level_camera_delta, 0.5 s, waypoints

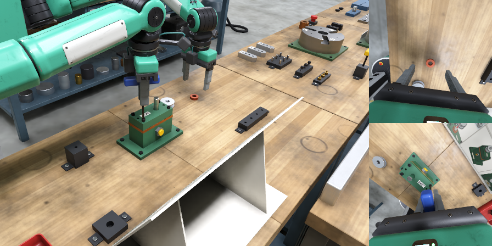R -70 415 675, 0 100 0, 26 0 -97, 17. L 77 513 962, 0 100 0, 75 0 -66, 80. Camera 580, 4 58 81, 100 -7 0

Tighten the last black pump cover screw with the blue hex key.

R500505500500506500483 L500500500
